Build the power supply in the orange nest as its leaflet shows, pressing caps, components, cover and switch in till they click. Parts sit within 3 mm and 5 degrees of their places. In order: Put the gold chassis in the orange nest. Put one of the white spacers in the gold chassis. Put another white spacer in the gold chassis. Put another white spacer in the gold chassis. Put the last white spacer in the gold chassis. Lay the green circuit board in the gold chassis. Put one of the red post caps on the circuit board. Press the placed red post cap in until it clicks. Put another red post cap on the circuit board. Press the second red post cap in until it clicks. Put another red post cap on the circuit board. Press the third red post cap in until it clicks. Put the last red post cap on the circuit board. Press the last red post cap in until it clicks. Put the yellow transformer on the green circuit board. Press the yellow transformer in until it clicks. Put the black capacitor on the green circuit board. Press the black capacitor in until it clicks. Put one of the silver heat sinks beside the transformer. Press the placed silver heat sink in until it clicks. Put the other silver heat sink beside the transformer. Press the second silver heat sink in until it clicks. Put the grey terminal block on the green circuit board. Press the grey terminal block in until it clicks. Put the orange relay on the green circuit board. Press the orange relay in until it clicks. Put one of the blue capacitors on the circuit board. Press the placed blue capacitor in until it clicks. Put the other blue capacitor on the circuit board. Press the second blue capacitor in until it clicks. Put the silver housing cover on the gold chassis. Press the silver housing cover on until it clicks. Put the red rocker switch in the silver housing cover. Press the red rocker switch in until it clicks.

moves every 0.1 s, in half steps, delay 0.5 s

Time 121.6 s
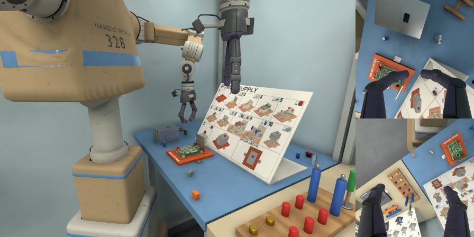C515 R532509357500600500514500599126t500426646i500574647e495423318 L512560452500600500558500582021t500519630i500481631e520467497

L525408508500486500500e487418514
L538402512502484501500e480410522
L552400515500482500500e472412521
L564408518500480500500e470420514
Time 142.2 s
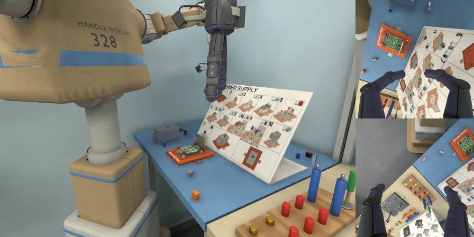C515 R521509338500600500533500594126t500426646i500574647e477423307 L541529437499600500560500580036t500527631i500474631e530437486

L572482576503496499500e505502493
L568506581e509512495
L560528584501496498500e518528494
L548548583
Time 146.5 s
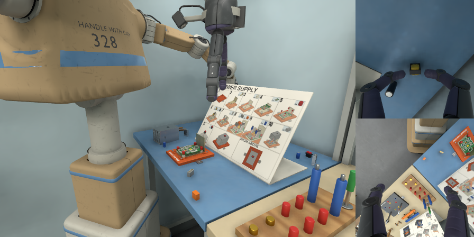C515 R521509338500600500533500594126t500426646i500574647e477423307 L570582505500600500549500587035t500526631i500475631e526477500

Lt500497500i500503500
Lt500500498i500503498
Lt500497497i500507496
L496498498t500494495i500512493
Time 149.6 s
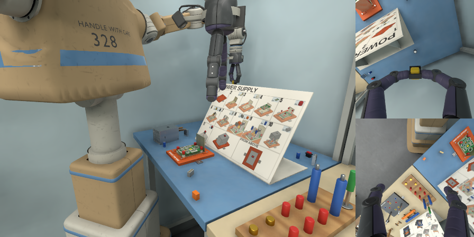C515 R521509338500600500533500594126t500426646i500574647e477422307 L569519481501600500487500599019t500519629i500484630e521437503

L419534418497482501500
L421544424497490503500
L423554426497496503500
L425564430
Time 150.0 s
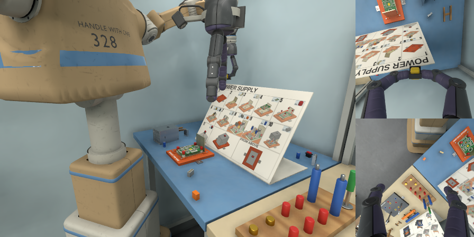C515 R521509338500600500533500594126t500426646i500574647e477422307 L555514463501600501466499594019t500519629i500484630e520432501

L430570434
L434578435
L437584439
L443588446
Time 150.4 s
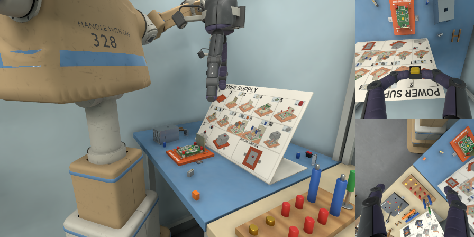C515 R521509338500600500533500594126t500426646i500574647e477423307 L539522448501600501456500590019t500519629i500484630e525433493

L447594450
L455596457
L463598463
L474592474e499580452
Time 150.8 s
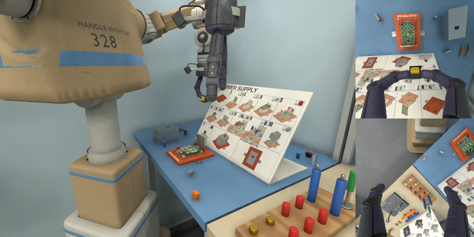C515 R521509338500600500533500594126t500426646i500574647e477422307 L525538435501600501456499590019t500519629i500484630e535442476

L483578484e497564475
L492554494e495550496
L496532498e495538507
L497514501
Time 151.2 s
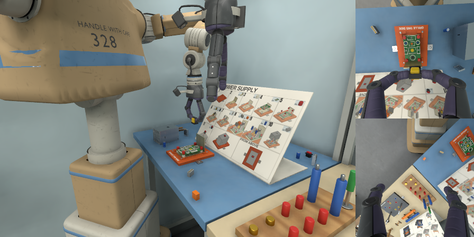C515 R521509338500600500533500594126t500426646i500574647e477422307 L515558425500600501456499590019t500519629i500484630e539460459

L497504501
hold
hold
hold
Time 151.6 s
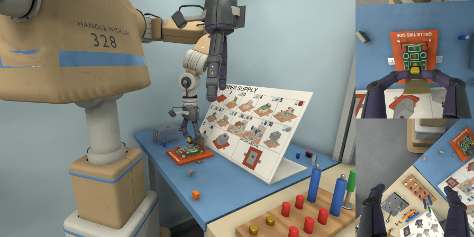C515 R521509337500600500533500594126t500426646i500574647e477422307 L512573422500600500456500590019t500519629i500484630e538471456

hold
hold
hold
L497498501
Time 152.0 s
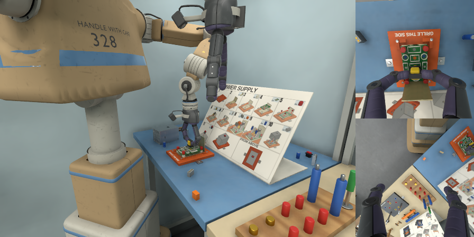C515 R521509338500600500533500594126t500426646i500574647e477422307 L513575422500600500456500590019t500519629i500484630e537472456

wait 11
L497502501500496500500
L497508501500492500500
L497508501
L497506501
L498506499
L498504499
L496504498
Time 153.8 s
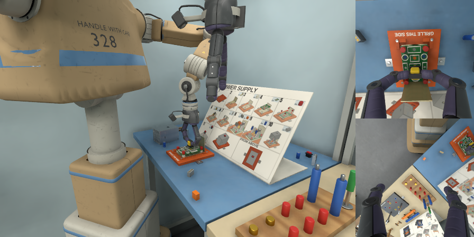C515 R521509338500600500533500594126t500426646i500574647e477422307 L512576422500600500453500588019t500519629i500484630e537473457

hold
L497500501
hold
hold
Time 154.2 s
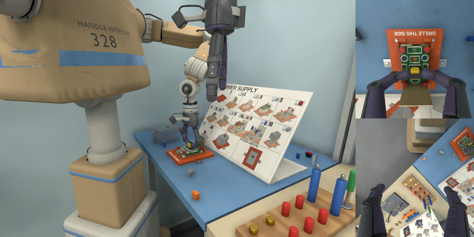C515 R521509338500600500533500594126t500426646i500574647e477422307 L513578422500600500453500588019t500519629i500484630e537475457

Lt500495498i500509496
L498498499t500498500i500503499
Lt500501500i500499500
L498496499t500503500i500497500
L497484501t500504500i500496500
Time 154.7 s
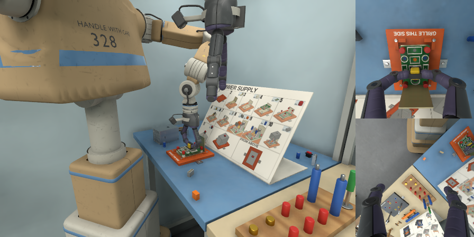C515 R521509338500600500533500594126t500426646i500574647e477422307 L512578422500600500453500588019t500519629i500484630e537475457

L497472501
L497472501t500501500i500497500
L498478499t500493500i500505500
Li500505500
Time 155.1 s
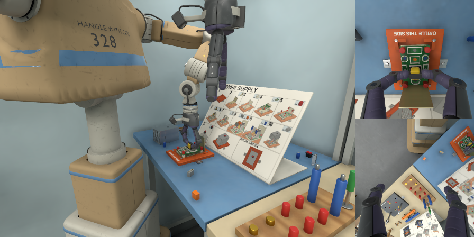C515 R521509338500600500533500594126t500426646i500574647e477422307 L512578422500600500453500588022t500521630i500482630e537475457

L498496499
Lt500497500i500505500
Li500505500
Lt500498500
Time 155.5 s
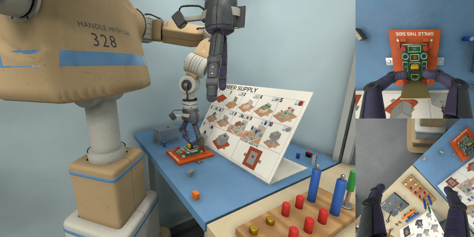C515 R521509338500600500533500594126t500426646i500574647e477422307 L512573422500600500453500588026t500522630i500479630e538472457

Lt500497500i500505500
Lt500496500i500505500
Lt500496500
Lt500496500i500505500
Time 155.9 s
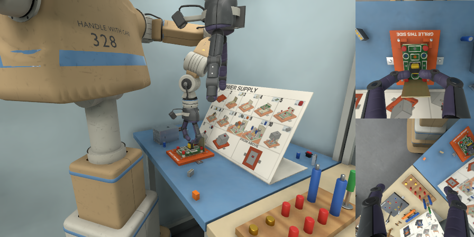C515 R521509338500600500533500594126t500426646i500574647e477422307 L513573422500600500453500588013t500515630i500486630e538472457

Lt500496500i500505500
Lt500496500
Lt500496500
Lt500501500i500501500
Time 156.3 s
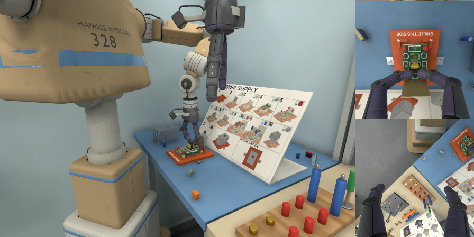C515 R521509338500600500533500594126t500426646i500574647e477422307 L512573422500600500453500588005t500512630i500491630e538472457

Lt500499499i500504498
hold
L497502501t500493496i500511493
L497506501t500496497i500507496
L497510501t500498499i500503498
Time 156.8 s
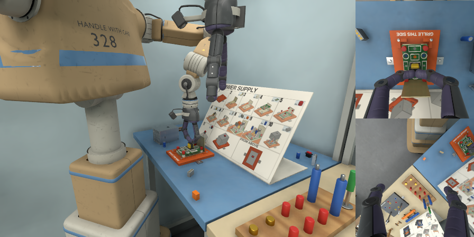C515 R521509338500600500533500594126t500426646i500574647e477422307 L512573422500600500453500588000t500509631i500494631e538472457

L497512501
L497518501t500489494i500517489
L497522501t500480485i500528475
L495524502500498500500t500476480i500534466
L495526502t500476482i500534468
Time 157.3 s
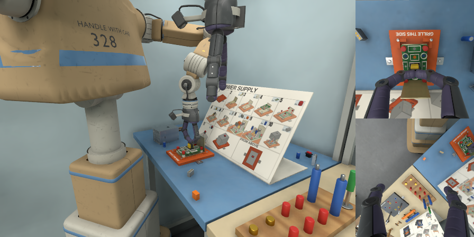C515 R521509338500600500533500594126t500426646i500574647e477422307 L512574422500600500453500588000t500508629i500496630e538473457

Lt500477483
L499498502500500500500i500534469
hold
Lt500477481i500534466
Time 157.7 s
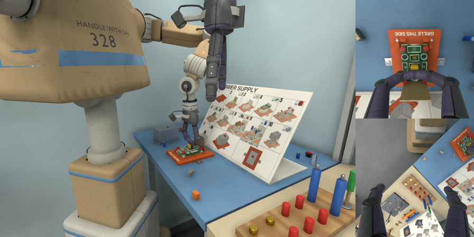C515 R521509337500600500533500594126t500426646i500574647e477423307 L512575422501600500453500588000t500507626i500496627e537474458

Lt500477480i500534465
hold
L496502500
L496500500t500478480i500533465
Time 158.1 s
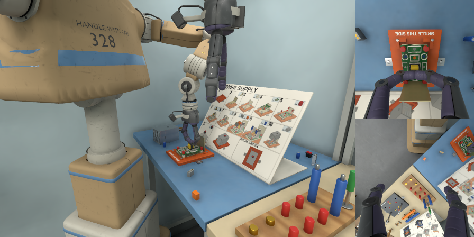C515 R521510337500600500533500594126t500426646i500574647e478423307 L513575422501600500452501588000t500506627i500496628e537473458

hold
L497498501
L496492500t500481484i500529472
L494484500501500503500t500493494i500513489
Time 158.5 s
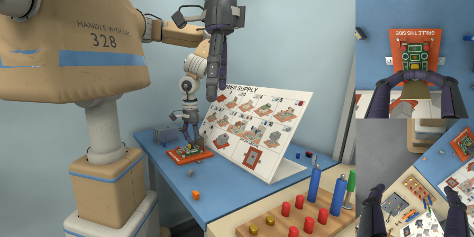C515 R521509337500600500533500594126t500426646i500574647e477422307 L513575422501600500452501588000t500506628i500496629e537473458

L496472498t500506501i500494500
L502460501t500503502i500495502
L514440504t500513502i500484502
L530416506t500514502i500483502
L544404510t500513500e499416534
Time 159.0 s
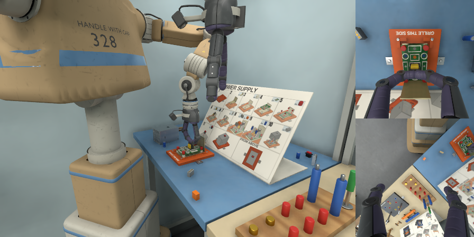C515 R521509338500600500533500594126t500426646i500574647e477422307 L512573422500600500452500588000t500506628i500496629e538472458

L553404514t500507500e493414543
L560408517500496500500t500502500
L567410522500492500500
L570416525500486500500
